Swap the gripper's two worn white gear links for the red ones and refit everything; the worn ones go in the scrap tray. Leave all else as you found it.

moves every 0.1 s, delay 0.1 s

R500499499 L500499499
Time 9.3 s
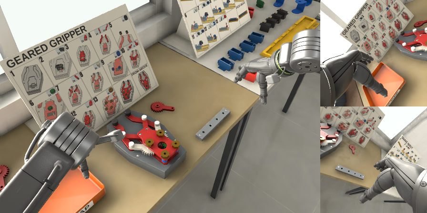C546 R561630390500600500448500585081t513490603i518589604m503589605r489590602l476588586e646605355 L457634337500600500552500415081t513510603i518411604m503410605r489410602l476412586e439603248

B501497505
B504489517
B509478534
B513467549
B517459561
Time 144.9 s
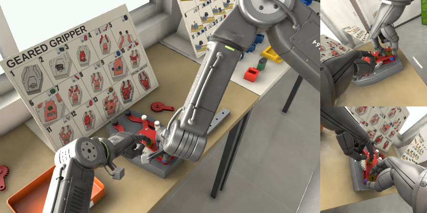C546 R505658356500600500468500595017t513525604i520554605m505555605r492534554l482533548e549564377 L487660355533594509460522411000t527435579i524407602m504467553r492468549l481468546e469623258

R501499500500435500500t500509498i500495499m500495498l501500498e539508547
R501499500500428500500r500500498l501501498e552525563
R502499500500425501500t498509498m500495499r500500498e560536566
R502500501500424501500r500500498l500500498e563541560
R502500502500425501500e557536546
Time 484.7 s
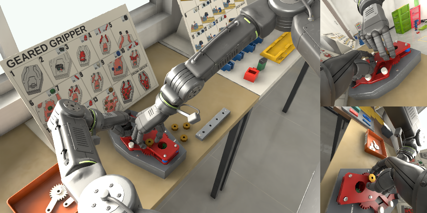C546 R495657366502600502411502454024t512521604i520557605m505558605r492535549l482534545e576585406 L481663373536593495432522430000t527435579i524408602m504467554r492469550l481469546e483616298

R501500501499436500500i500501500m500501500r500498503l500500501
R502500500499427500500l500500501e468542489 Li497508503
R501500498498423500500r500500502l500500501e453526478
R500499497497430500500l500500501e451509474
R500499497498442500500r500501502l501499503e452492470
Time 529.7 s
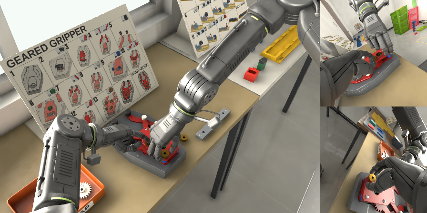C546 R505657357501600502422502438025t513520604i520559605m505558605r492534554l482534548e578579405 L484660359536593495432522430000t527435579i524408602m504467554r492469550l481469546e471614277

R501500500499433500500
R501500499498426500500l500500501e467544493
R500500498498423500500
R500500497498422500500e444509471
R500500497498435499500l501499500e450493469
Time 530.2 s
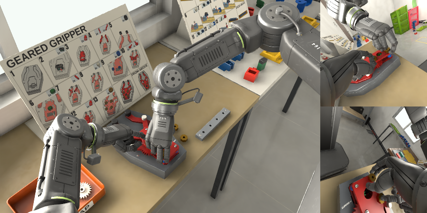C546 R505658357500600501503501400025t513520604i520558605m506558605r492534555l481534549e567596403 L484660359536593495432522430000t527435579i524408602m504467554r492469550l481469546e471613277

R500499498499458499500 Li496513504
Rl501499500
R501499500501493500500
hold
hold
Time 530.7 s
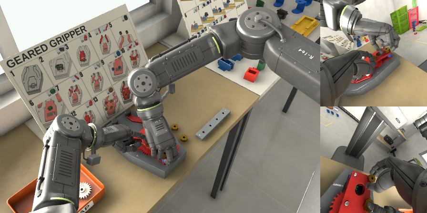C546 R505657356500600500549500413025t513520604i520558605m506558605r492534555l482532550e558593397 L483660359536593495432522430000t527435579i524408602m504467554r492469550l481469546e471613277

R500500500501501500500t500502500i500497500m500497500
R500500500501503500500t500504500i500495500m500495500
R500500500500507500500t500504500
R500500500500513500500t500502500i500499500m500499500
R500500500500532500500t500505499i500498499m500498499r500500499e520496513
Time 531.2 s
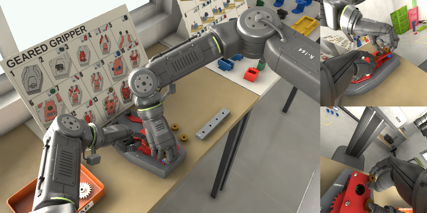C546 R505658356500600500544500410019t513523604i520555605m506555606r492534555l482532550e559593398 L483660359536593495432522430000t527435579i524408602m504467554r492469550l481469546e471613277

R500500500501552500500t501509498i499496499m499496498r500500497l500500498e536488520
R501500500500568501500m499495498e545479522
R501500500500575501500t502509497i499495498l501500498
R501499500499578501500t502510497i499493498m500495499r500500498l501501498
R500499498499575501500r500500498
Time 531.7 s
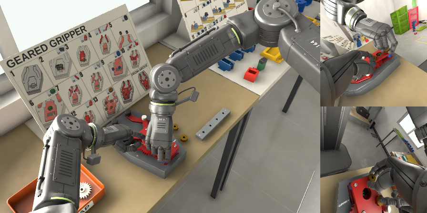C546 R505658357501600503471503404016t512526604i520555605m505554605r492534552l483533547e573584405 L484660359536593495432522430000t527435579i524408602m504467554r492469550l481469546e471613277

R500498498498558502500r500500498l500500498 Li497513503
R501498499498540502500i499492498r500500498l500500498e488442467
R502499500498525501500e489462474
R502499500499518500500t503511497i499494499m500497499r500500498l500501498e494480485
R502499498500515500500
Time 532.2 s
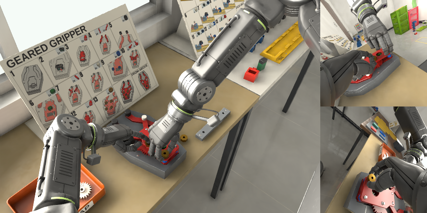C546 R505658357500600501417501445016t512525604i521554605m505552605r492534550l482533545e572563395 L483660359536593495432522430000t527435579i524408602m504467554r492469550l481469546e471614277

R501499498500515500500
R500499499500516501500i498493498m500496498r500501499l500501499
R500499499500516501500
R500500499500516501500
R500500499500518500500
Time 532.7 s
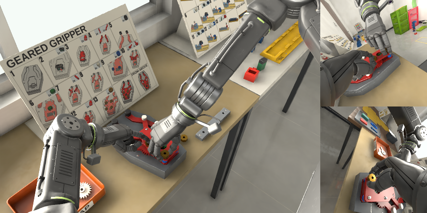C546 R505658357500600500407500463016t512525604i520554606m505553605r492535548l482535543e576571401 L484660359536593495432522430000t527435579i524408602m504467554r492469550l481469546e471614277

R501500499500533500500r500501499
R500500499500552500500e487528505
R500500500500567500500
R500499499501575501500e453509479
R500499499501577501500e440482457
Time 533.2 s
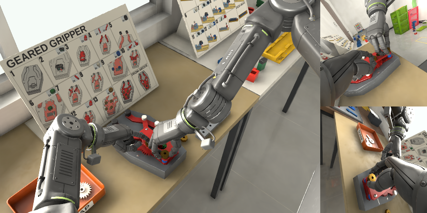C546 R505658357501600500402501521016t513525604i520554606m505553605r492536547l482535543e570580402 L484660359536593495432522430000t527435579i524408602m504467554r492469550l481469546e471613277

R500499499502578501500e434460435
R500499500502578500500e438451421
R501499500502576500500e448457418 Li497512503
R501499500502558500500e465471436
hold
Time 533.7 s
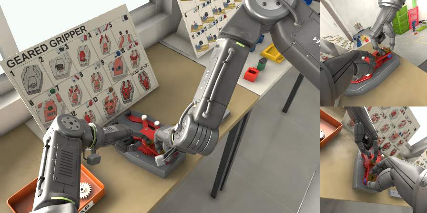C546 R505658356500600499470501595016t512525604i520554605m505552605r492536547l482535543e549564376 L484660358536593495432522430000t527435579i524408602m504467554r492469550l481469546e471613277

hold
R501499500501505499500
hold
Li497513504
hold
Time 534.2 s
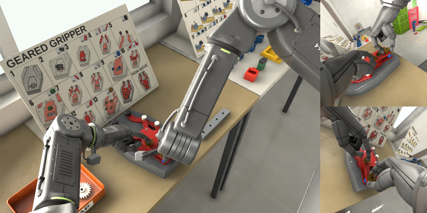C546 R505658356500600501490499600016t512525604i520554605m505552605r492536547l482535543e547563371 L483660359536593495432522430000t527435579i524407602m504467554r492469550l481469546e471613277

R500499500500499500500t502506499i499496499m500499500
R500499500500498500500t500501500i500499500m500499500 Li497514504
R500499500500495500500t500499500i500501500m500501500
R501499500500492500500t500499500i500502500m500502500
R501499500500480500500t500498500i500502500m500503500
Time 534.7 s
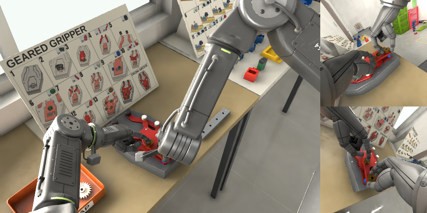C546 R505658356500600501486499599019t512523604i520555606m505554605r492536547l482535543e547563372 L483660359536593495432522430000t527435579i524408602m504467554r492469550l481469546e471613277

R501499500499460500500t500498500i500503500e519499525
R501499500499441499500m500502500e532508546
R501499499499429500500m500502500r500500502l500500502e544517561
R501500499499424500500m500502500r500499503l500499503e556534572
R502500499500422501500t501499500r500497504l501498503e564543571 Li497514503
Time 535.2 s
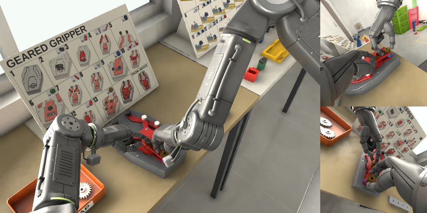C546 R505657356501600500422501563024t512521604i520558606m505557605r492535549l482535544e559566388 L483660359536593495432522430000t527435579i524408602m504467554r492469550l481469546e471613277

R502499500500423501500r500499505l500499504e563540558
R502499502500425501500e554531541
R501499501499430501500r500501503l500500503e534507519
R500499500498440502500r500500502e514488501
R498498501498451503500m501500500e503488496
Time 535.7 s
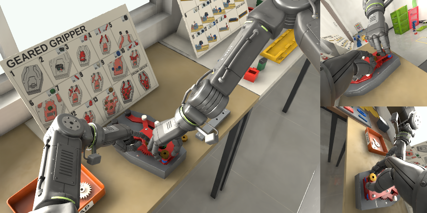C546 R506658356503600501408503461026t513520604i520559606m505559605r492534555l482533549e577575403 L484660359536593495432522430000t527435579i525408602m504467554r492469550l481469546e471613277

R496498501499459503500m501500500l500500501
R496498501499460502500
R498499500499450501500
R501500499499438500500e491561511
R501499499498429500500
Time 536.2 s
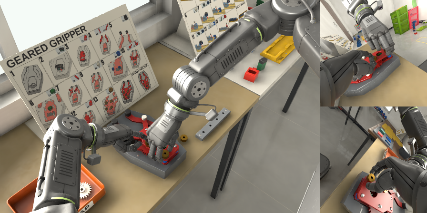C546 R505658357501600502444503417026t513520604i520558606m505558605r492534555l482533550e578587407 L484660359536593495432522430000t527435579i524408602m504467554r492469550l481469546e471614277

R501499498498424500500e460536487
R500499498498422500500e450521477 Li496513504
R500500498499425499500e443498467
R500499498499445499500
R500499498500469499500e473490481
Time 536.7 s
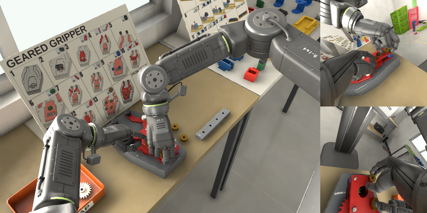C546 R505658356500600500544500410026t513520604i520558606m505558605r492534555l482533550e561594399 L483660359536593495432522430000t527435579i524407602m504467554r492469550l481469546e471613277

hold
hold
hold
hold
R500500500500501500500t500504500i500495499m500495500
R500500500500503500500
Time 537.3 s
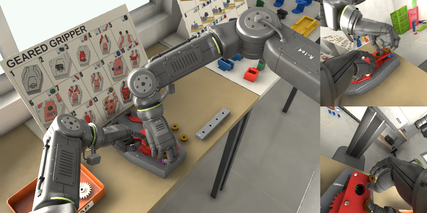C546 R505658356500600500549500413024t513521604i520557605m505557605r492534555l482533550e558593397 L483660359536593495432522430000t527435579i524408602m504467554r492469550l481469546e471613277

R500500500500507500500t500504500i500496500
R501500500500514500500i500499500m500499499
R501500500501532500500t500507498i500498499m500497498r500500499l500500499e521493513 Li497513503
R501500500501552501500t501511497i499496499m500495498r500500497l501500498
R500500500500568501500i499496499e545479522
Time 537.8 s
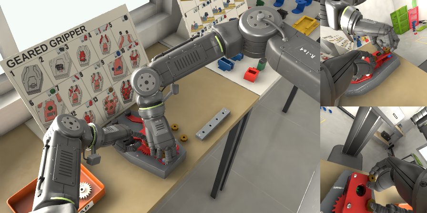C546 R505658356500600501530501405017t512524604i520554605m506555604r492534554l482533549e564591401 L483660359536593495432522430000t527435579i524408602m504467554r492469550l481469546e471614277

R500499500500575501500i499495499m499494499l501500498
R500499500499578501500r500500498l500500498
R500499499499575501500i499494498r500500498l500500498
R500499499498558502500r499500498l500500498
R500498500498539502500e489442468
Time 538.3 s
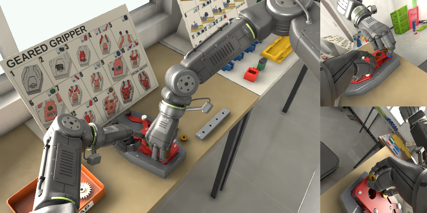C546 R505658356501600502434503425016t513525604i520553605m505553605r492534551l482533546e574572401 L484660359536593495432522430000t527435579i524408602m504467554r492469550l481469546e471613277

R501498500499524501500t500510497m500496498r500500498l500500498e489462474
R501499500499518500500e493481485
R502499498499515500500
R501499499499515500500
R500499499500515500500i499495499r500501499l500501499
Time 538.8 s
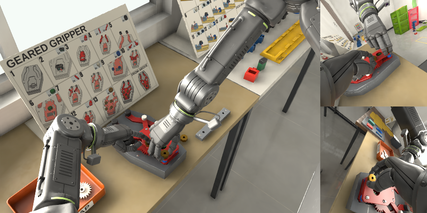C546 R505658356501600500412501453016t512526604i520553605m505554605r492534548l482533544e573565397 L483660359536593495432522430000t527435579i524408602m504467554r492469550l481469546e471613277

R500499500500516501500
R500499500501516501500
R500499500500517501500
R500500500500531500500t502509498r499501499l500501499
R500500500500550500500 Li497513504
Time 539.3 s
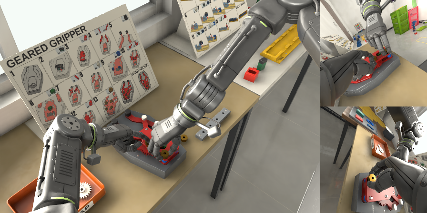C546 R505658356500600500404500472016t512525604i520554605m505554605r492534548l482534543e577575403 L483660359536593495432522430000t527435579i524408602m504467554r492469550l481469546e471613277

R500500500500566500500e473527497
R500499500501574501500e454507479
R500499499501577501500e439480457
R500499499501578501500e434457435
R500499499502578500500e437450422
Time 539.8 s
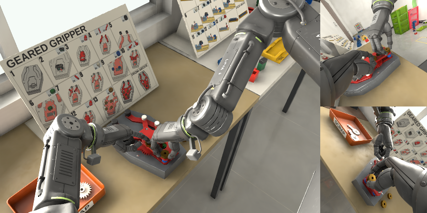C546 R505658356501600499419502558016t513525604i520553605m505554605r491535547l482535542e561575394 L483660359536593495432522430000t527435579i524408602m504467554r492469550l481469546e471613277

R501499500503577500500e447454416
R501499500503559500500e464468433
R501499500502536500500
hold
Li497513503
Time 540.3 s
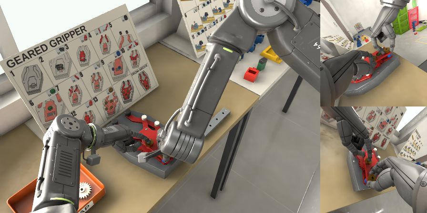C546 R505658356500600500489500599016t513525604i520553605m505554605r491535547l482535542e547563372 L483660358536593495432522430000t527435579i524407602m504467554r492469550l481469546e471614277

hold
R501499500 Li497513503
hold
Rt500507498m500496499r500501500
R501499500500499500500t500503499i500498499m500499499 Li497514504
R501499500500497500500t500499500i500501500m500501500r500499500
R501499500500493500500t500499500r500499500
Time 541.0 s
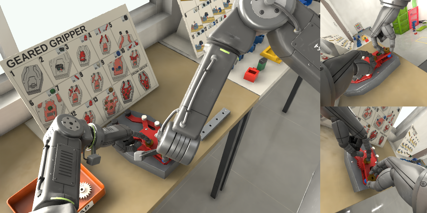C546 R505658356500600500490500599017t513524604i520554605m505554605r491536547l482535542e547563371 L483660359536593495432522430000t527435579i524407602m504467554r492469550l481469546e471614277

R501499500500488500500t500498500i500502500m500502500
R501499500500470500500t500498500i500503500m500503500
R501499500500450500500t500498500e525505538
R501499500500433500500m500501500e537509552
R501499499499425500500e550525568
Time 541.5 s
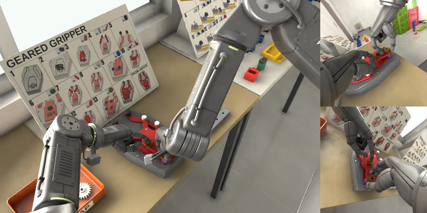C546 R505658356501600501454500589024t513521604i520557605m505558605r491535547l482535542e553563380 L483660358536593495432522430000t527435579i524407602m504467554r492469550l481469546e471613277

R501499499499423500500r500500503l500500502e561537572
R502499500499422500500t500499500i500501500m500501500r500499503l500499503e566544567
R502499501500424501500r500499506l501498505e560539551
R502500501499426502500l500499503e544520530
R501499500499435502500l501498503
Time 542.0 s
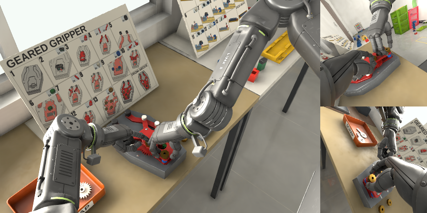C546 R506658356503600501400503494025t513520604i520558605m505559605r492534552l482533547e575576403 L483660359536593495432522430000t527435579i524408602m504467554r492469550l481469546e471613277

R499498501498447502500r500500502l501499502e505482495
R496497501499458503500m501500501r500500502
R495497501499463503500l500500501
R497499500499459502500 Li497513503
R500500500499447500500l500500501
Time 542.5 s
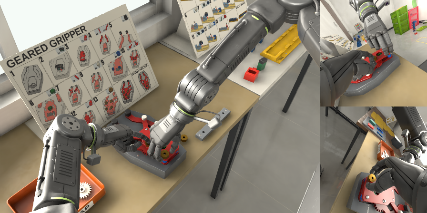C546 R505657356501600502421502439026t513520604i520558605m505559606r492534555l482532549e578578405 L483660359536593495432522430000t527435579i524408602m504467554r492469550l481469546e471613277

R501500500499436499500e487560508
R501499499498427500500
R501499498498423500500e457533484
R501500498498422500500e447515474
R500500498499431499500e447494468 Li496513503
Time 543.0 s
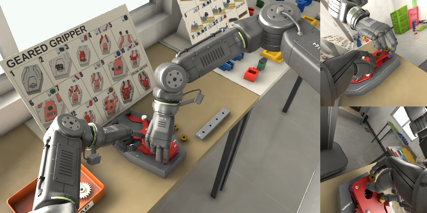C546 R505658357500600501510501401026t513520604i520558605m505559606r492534555l482532550e567596404 L483660359536593495432522430000t527435579i525408602m504467554r492469550l481469546e471613277

R500499498499453499500
hold
Li496513503
R501500500501497500500
hold
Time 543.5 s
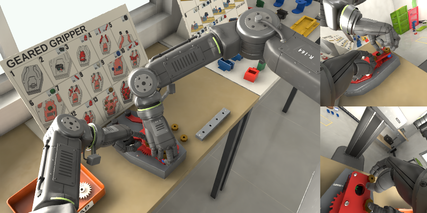C546 R505657356500600500549500413026t513520604i520558605m505559606r492534555l482532550e558593397 L484660359536593495432522430000t527435579i524408602m504467554r492469550l481469546e471613277

Li497513504
Rt500501500i500499500m500498499 Li497514504
R500500500500501500500t500504500i500496500m500494499 Li497514504
R500500500500503500500m500495500 Li497513504
R500500500500507500500t500504500i500496500e501498501
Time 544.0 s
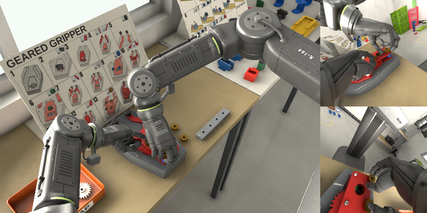C546 R505658356500600500549500413021t513522604i520556605m506555605r492534555l482532550e558593397 L483660359536593495432522430000t527435579i524408602m504467554r492469550l481469546e471613277

R500500499500511500500t500503499i499499499m500499499
R500500500501528500500t500507498i499498499m500497498r500500498l500501498
R501500500501549500500l501500498e532490519
R501500500500566501500t501508498i500498500r500500497l501500498
R501499500500574501500t501508498i500497500m499496499l501500498e544472518 Li496513503
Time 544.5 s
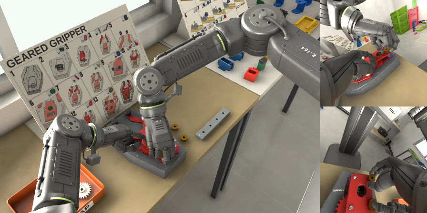C546 R505658357501600502516502401017t512524604i520554605m506554605r492534553l482533548e566590402 L483660359536593495432522430000t527435579i524408602m504467554r492469550l481469546e471613277

R501499500499577501500t502509498i500496500m499495499r500500498
R500499498499576501500t502510498i499495499r500500498l500500498
R500499498498562502500t502509498m500494498r500500498l500500498
R500498499498543502500r500500498e489439468
R501498500498527502500t502511497i499497499m500496498r500500498l500501498e488458472
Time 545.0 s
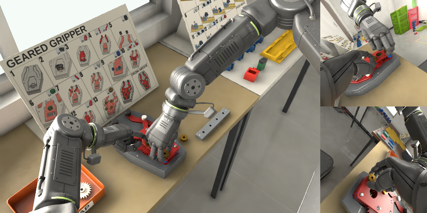C546 R505658356501600502426502432016t512524604i520553605m505553605r492534550l482533545e573568399 L484660359536593495432522430000t527435579i524408602m504467554r492469550l481469546e471614277

R501499499499518500500e492477483 Li497512503
R502500498500515500500
R501500498500515500500t501510497r500501499l500501499
R500499499500516501500
R500499499500516501500
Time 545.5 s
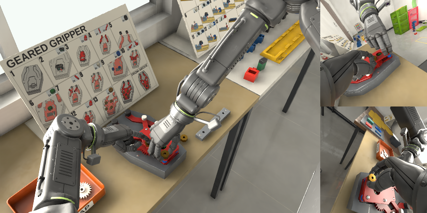C546 R505658356501600500411501454016t511525604i519554605m505554605r492534548l482534543e574567398 L483660359536593495432522430000t527435579i524408602m504467554r492469550l481469546e471613277

R500499499500516501500
R500499499500516500500t503509498i500496499r500501499l500501500
R500500499500528500500
R500500499500546500500e492526506 Li496512503
R500500499501564500500
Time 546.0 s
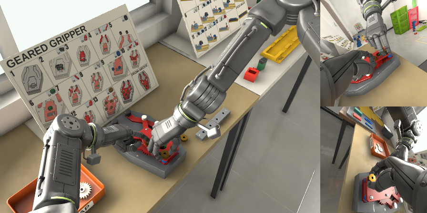C546 R505658356501600500401501487016t511525604i520554605m505554605r492535547l482535543e577577404 L484660359536593495432522430000t527435579i524408602m504467554r492469550l481469546e471613277

R499499499501574501500e458515485
R499499499501577501500e443492465
R499499499501578501500e436467443
R500499499502578500500e436450423 Li497511503
R500499500502578500500e444453416
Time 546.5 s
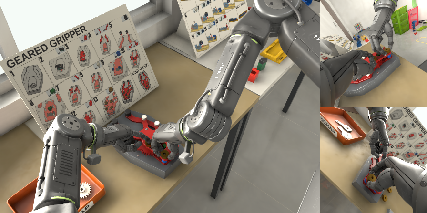C546 R505658356501600498430502571016t511525604i520553605m505554605r492535547l482535543e557572390 L484660359536593495432522430000t527435579i524408602m504467554r492469550l481469546e471614277

R501499500503564500500t504510497r499501500e460466430
R501499500502541500500 Li497511504
hold
hold
hold
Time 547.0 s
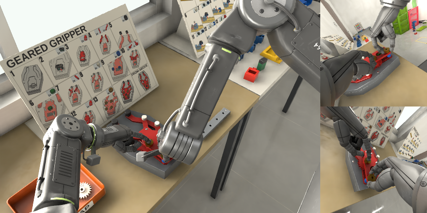C546 R505658356500600500489500599016t512525604i520554605m505554605r491536547l482536543e547564372 L483660358536593495432522430000t527435579i524407602m504467554r492469550l481469546e471613277

Li497512503
hold
Rt503507498i499497499m500497499
R500499500500499499500t501502500i500499500m500499500
R500499500500497499500t500499500i500501500m500501500
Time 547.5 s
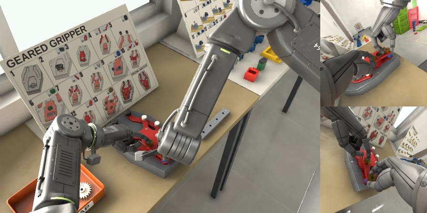C546 R505658356500600500490500599017t512525604i520554605m505554605r491536547l482536543e547564372 L483660358536593495432522430000t527435579i524407602m504467554r492469550l481469546e471613277

R500499500500493500500t500499500i500502500m500501500
R501499500500485500500t500499500i500502500m500502500
R501499500500466500500t500498500i500502500m500502500 Li498512503
R501499500500446500500i500502500e528503538
R501499500500431500500e540511553
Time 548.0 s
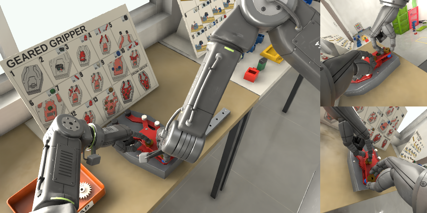C546 R505658356500600500468500595022t512522604i520556605m505557605r491536547l482536543e551562376 L483660358536593495432522430000t527435579i524407602m504467554r492469550l481469546e471613277

R502499499500425500500r500499501l500499501e552528569
R502499499500423500500i500501500m500501500r500500503l500500502e561537570 Li497513503
R502499500500423501500t501499500r500500503l501498504e563541562
R502500501500424501500r500499502l501497503e558537548
R502500501499427501500r501497504l501498504e541518527
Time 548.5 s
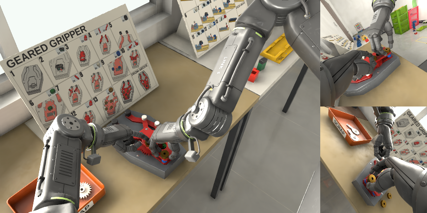C546 R505658356502600501402502521025t512521604i520558605m505558605r491536550l482534546e572574401 L483660359536593495432522430000t527435579i524408602m504467554r492469550l481469546e471613277

R501499501499437501500r500498503l500500503 Li497513504
R498498501498449502500e505485496
R496497501498458503500m501501501r500500502l500500501
R496498500499462503500
R498499500499455502500
